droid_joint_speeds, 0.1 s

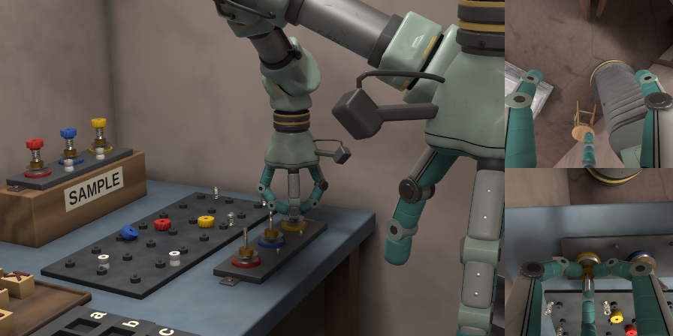R joints 131 40 94 121 60 57 16, 65 -593 32, 0 0 -100, 100 -10 0, 16, tips 0 -19 132, 13 7 132, -13 7 132. L joints 116 25 -86 97 -108 126 -58, 444 86 258, 0 0 -100, 0 -100 0, 142, tips 0 82 147, 71 -41 147, -71 -41 147. Torso joints 252. Base. Camera 826 362 468, -56 -78 -28, -81 59 -2

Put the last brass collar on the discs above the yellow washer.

[0.00, 0.00, 0.00, 0.00, 0.00, 0.00, 0.00, 0.99, 0.000, 0.000, 0.000, 0.000, 0.000, 0.000, 0.000, 0.000, 0.000, 0.00, 0.00, 0.00, 0.00, 0.00, 0.00, 0.00, 0.00, 0.000, 0.000, 0.000, 0.000, 0.000, 0.000, 0.000, 0.000, 0.000, 0.000, 0.000, 0.000, 0.00]
